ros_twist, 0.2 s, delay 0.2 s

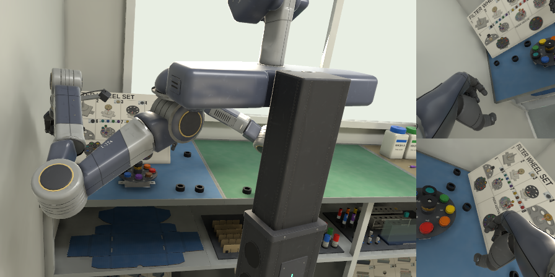R 573 25 115, 0 0 -100, 78 62 0, 32, tips 15 14 124, 15 79 125, 7 43 74, -10 40 66, -21 39 59. L 372 420 216, 0 1 -100, -100 0 0, 26, tips 15 -18 125, 15 -75 125, 7 -43 74, -10 -40 66, -22 -39 60. Base. Camera -666 556 613, 82 -48 -32, -47 -88 11

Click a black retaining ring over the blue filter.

right_twist: {linear: {x: 0.137, y: -0.234, z: -0.055}, angular: {x: 0.01, y: 0.00, z: -0.20}}
right_gripper: {position: 0.032}
right_thumb: {thumb_x: 0.000, thumb_y: 0.000, thumb_z: 0.000}
right_index: {index_x: 0.000, index_y: 0.000, index_z: 0.000}
right_middle: {middle_x: 0.000, middle_y: 0.000, middle_z: 0.000}
right_ring: {ring_x: 0.000, ring_y: 0.000, ring_z: 0.000}
right_little: {little_x: 0.000, little_y: 0.000, little_z: 0.000}
left_twist: {linear: {x: 0.000, y: 0.000, z: 0.000}, angular: {x: 0.00, y: 0.00, z: 0.00}}
left_gripper: {position: 0.026}
left_thumb: {thumb_x: 0.000, thumb_y: 0.000, thumb_z: 0.000}
left_index: {index_x: 0.000, index_y: 0.000, index_z: 0.000}
left_middle: {middle_x: 0.000, middle_y: 0.000, middle_z: 0.000}
left_ring: {ring_x: 0.000, ring_y: 0.000, ring_z: 0.000}
left_little: {little_x: 0.000, little_y: 0.000, little_z: 0.000}
cmd_vel: {linear: {x: 0.000, y: 0.000}, angular: {z: 0.00}}
